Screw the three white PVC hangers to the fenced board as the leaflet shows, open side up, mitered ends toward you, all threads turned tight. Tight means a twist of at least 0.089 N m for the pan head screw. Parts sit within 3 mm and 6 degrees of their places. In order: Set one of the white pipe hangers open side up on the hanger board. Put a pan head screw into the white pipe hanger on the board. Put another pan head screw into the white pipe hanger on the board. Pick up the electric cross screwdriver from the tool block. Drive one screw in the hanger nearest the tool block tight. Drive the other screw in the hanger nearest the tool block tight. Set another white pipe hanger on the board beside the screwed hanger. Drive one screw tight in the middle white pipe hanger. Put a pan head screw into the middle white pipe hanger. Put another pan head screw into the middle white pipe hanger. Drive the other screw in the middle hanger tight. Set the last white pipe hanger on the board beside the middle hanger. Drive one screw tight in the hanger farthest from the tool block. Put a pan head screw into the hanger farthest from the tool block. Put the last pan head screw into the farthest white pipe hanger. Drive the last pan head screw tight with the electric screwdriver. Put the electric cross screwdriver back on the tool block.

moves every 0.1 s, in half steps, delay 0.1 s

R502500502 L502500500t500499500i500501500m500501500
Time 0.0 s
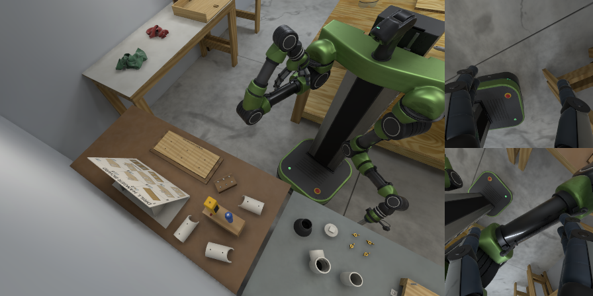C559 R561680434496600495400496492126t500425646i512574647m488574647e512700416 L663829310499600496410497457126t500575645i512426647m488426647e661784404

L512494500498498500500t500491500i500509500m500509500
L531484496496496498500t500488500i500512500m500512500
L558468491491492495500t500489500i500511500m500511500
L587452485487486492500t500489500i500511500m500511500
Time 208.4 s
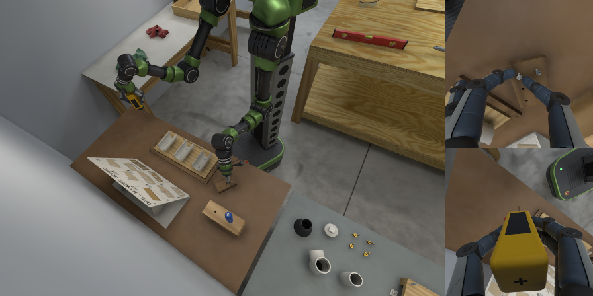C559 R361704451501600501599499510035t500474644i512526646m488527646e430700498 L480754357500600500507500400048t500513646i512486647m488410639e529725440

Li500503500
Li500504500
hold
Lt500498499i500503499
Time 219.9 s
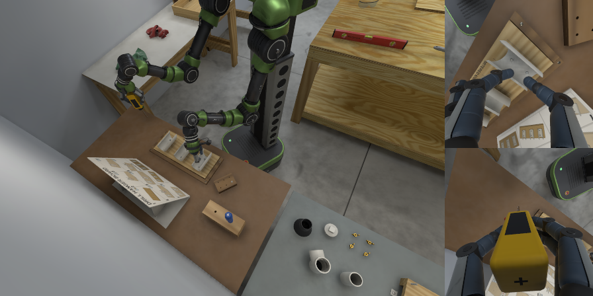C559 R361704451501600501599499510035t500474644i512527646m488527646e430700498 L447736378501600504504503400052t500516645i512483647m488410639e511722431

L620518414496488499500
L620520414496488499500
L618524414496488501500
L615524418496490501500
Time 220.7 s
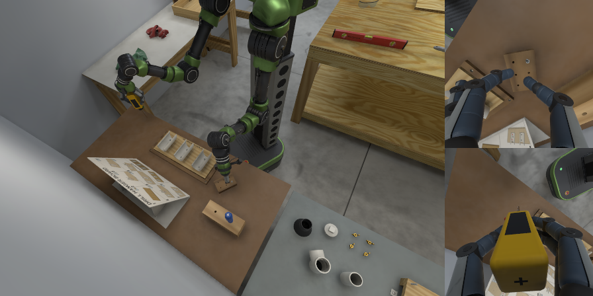C559 R361704451501600501599499510035t500474644i512527646m488527646e430700498 L479743353499600501516501401052t500516645i512483647m488410639e524724432

L513526494
L506522499
hold
L502506502
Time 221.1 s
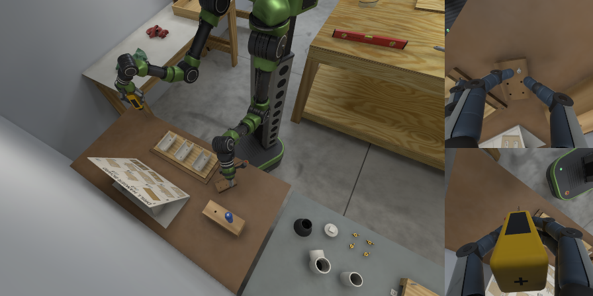C559 R361704451501600501599499510035t500474644i512527646m488527646e430700498 L483748349500600501517501401052t500516645i512483647m488410639e526724433

L502502502500498500500
hold
hold
hold
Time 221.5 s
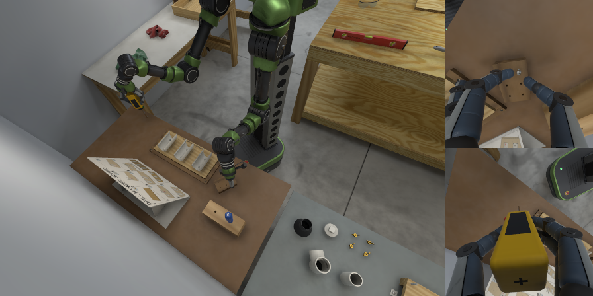C559 R361704451501600501599499510035t500474644i512527646m488527646e430700498 L483749349500600500517500401052t500516645i512483647m488410639e526724434

hold
hold
hold
L499498504
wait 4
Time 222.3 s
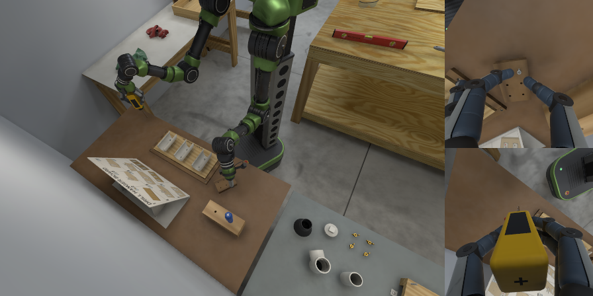C559 R361704451501600501599499510035t500474644i512527646m488527646e430700498 L483749350500600501517501402052t500516645i512483647m488410639e526724434

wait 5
L502508500
L502518500
L502526500
L502524502
L500518502
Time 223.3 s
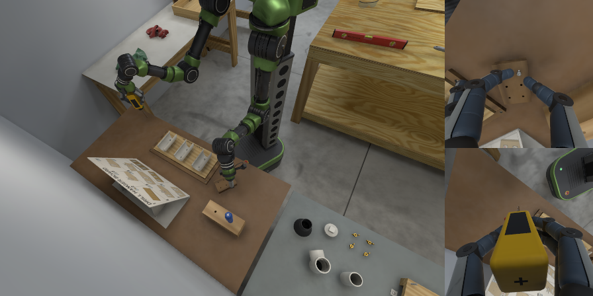C559 R361704451501600501599499510035t500474644i512527646m488527646e430700498 L483750350500600501517501402052t500516645i512483647m488410639e526724434

L500512502
L500508502498502500500
hold
hold
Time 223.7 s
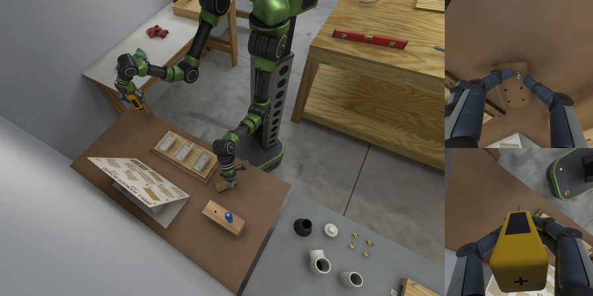C559 R361704451501600501599499510035t500474644i512527646m488527646e430700498 L483754349500600500517500402052t500516645i512483647m488410639e527724435

L502498502500500500500
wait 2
Lt500497501i500503501
hold
Lt500497501i500503500
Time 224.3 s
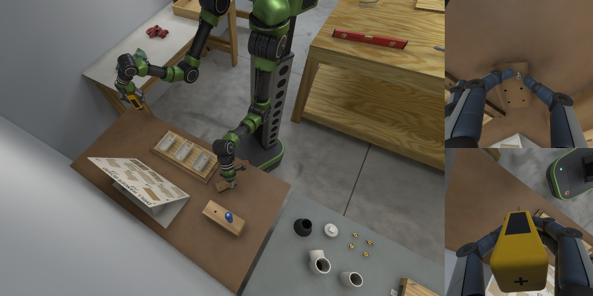C559 R361704451501600501599499510035t500474644i512527646m488527646e430700498 L483754349500600500517500401052t500516645i512483647m488410639e527724435

Lt500495500i500505499
hold
hold
hold
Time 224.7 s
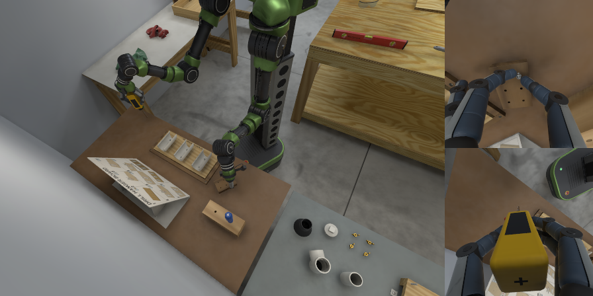C559 R361704451501600501599499510035t500474644i512527646m488527646e430700498 L483754349500600500517500401044t500511646i512488647m488410639e527724435

Lt500498499i500503499
Lt500497499i500505499
Lt500496498
hold
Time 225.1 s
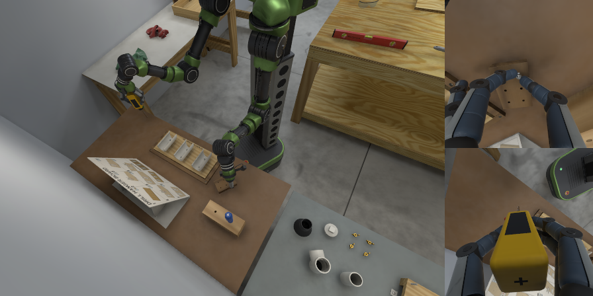C559 R361704451501600501599499510035t500474644i512527646m488527646e430700498 L483754349500600500517500401042t500510646i512490647m488410639e527724435

Li500505498
hold
hold
L502488502
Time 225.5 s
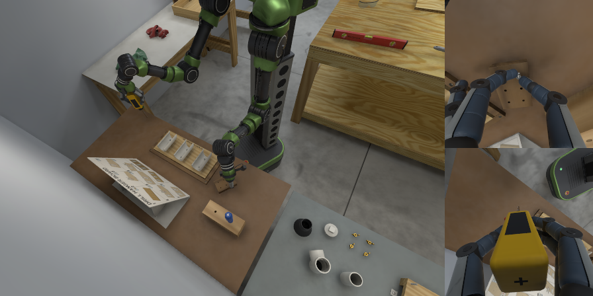C559 R361704451501600501599499510035t500474644i512527646m488527646e430700498 L483754349500600500517500401041t500509645i512490647m488410639e527724435

L499476504
L491462507
L476452515500502500500
L447450534500504500500
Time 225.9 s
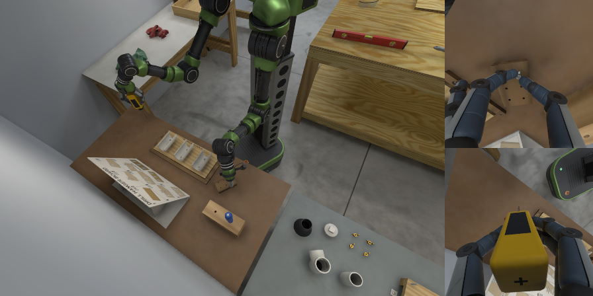C559 R361704451501600501599499510035t500474644i512527646m488527646e430700498 L483752350500600500517500401041t500509645i512490647m488410639e526724434

L417450550500508500500
L395454565500510500500
L382456572500512500500
L378458575500512500500
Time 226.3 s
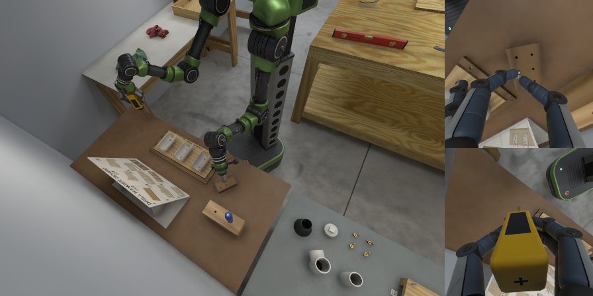C559 R361704451501600501599499510035t500474644i512527646m488527646e430700498 L475745354500600500515500401041t500509645i512490647m488410639e523724432

L375462577500512500500
L375466577502512500500
L375468577502512500500
L375472577502512502500
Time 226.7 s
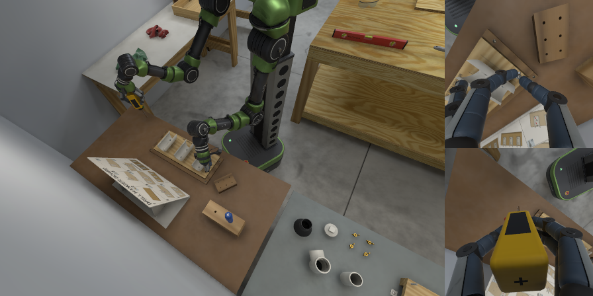C559 R361704451501600501599499510035t500474644i512527646m488527646e430700498 L454739367501600499508499400041t500509645i512490647m488410639e515722430

L373474577500512502500
L373478579500512502500
L373480579500512500500
L373484579502512500500
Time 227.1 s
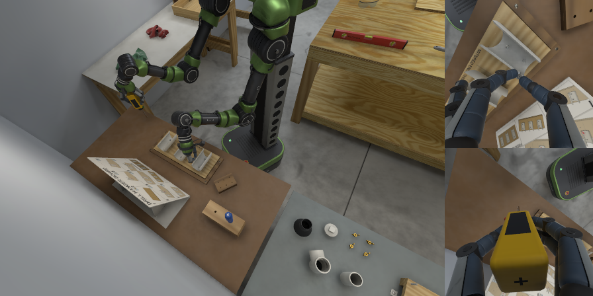C559 R361704451501600501599499510035t500474644i512527646m488527646e430700498 L435735379500600500501500400041t500509645i512490647m488410639e503719429

L373486579502512500500
L373490577502512502500
L371494576500512502500
L371496576500512502500
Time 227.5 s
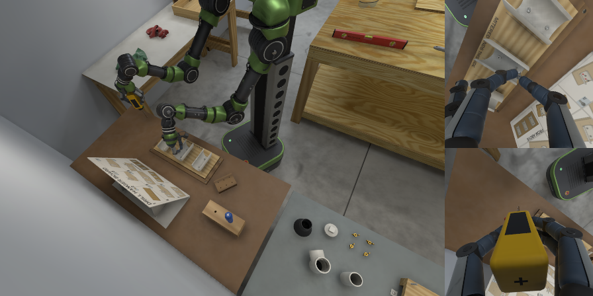C559 R361704451501600501599499510035t500474644i512527646m488527646e430700498 L415733391501600500495500400041t500509645i512490647m488410639e490714431

L373502577500512502500
L382518574500510502500
L397536566502510502500
L430554546
